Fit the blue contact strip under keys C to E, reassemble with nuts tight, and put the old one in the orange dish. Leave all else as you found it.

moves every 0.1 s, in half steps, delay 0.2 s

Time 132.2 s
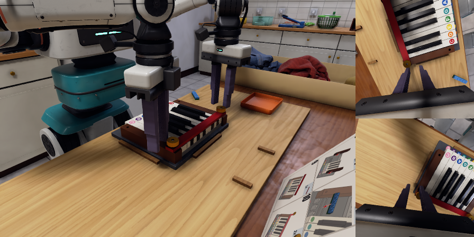C527 R486566349500600500537500593032e414500330 L528566404500600499432501574033e532487478

R543502486 L467500463
R543502488 L471500468
R539502503 L489502464
R534502525 L508502458
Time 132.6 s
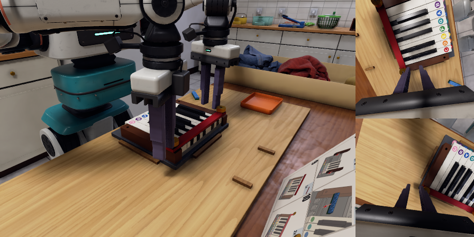C527 R492566343499600500537500593032e420501333 L520566400500600501432499574032e530486472

R523502542 L528502463
R506502549 L535500479
R480502538 L535500504
R458502521e473494486 L531500526
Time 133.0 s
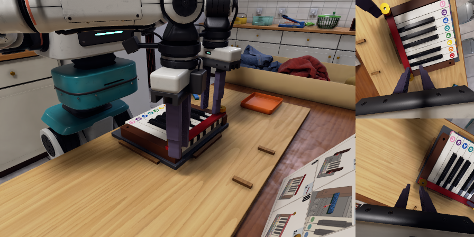C527 R499566347500600499537500593032e425501335 L522566393499600500433499574032e528488467

R455502514e467488486 L531500532
R459502513e471496487 L530500530
R463500497e471502487 L513500534
R466500477e472502488 L493500538
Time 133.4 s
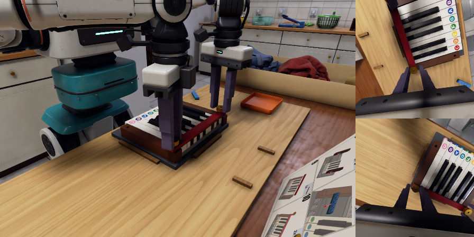C527 R493566352501600500537500593033e420499333 L528566396500600499433501574033e530488471

R477500458e478504490 L471500534
R495500456e487500495 L461500520
R518502474 L466500494
R535502485 L468500471
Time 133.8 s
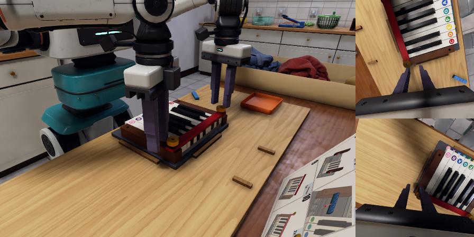C527 R486566347500600500537500593032e413500330 L527566404501600499432501573033e532487479

R543502486 L468502465
R543502488 L471502468e487494470
R538502505 L487502464e488498468
R534502525 L508502458e491508467
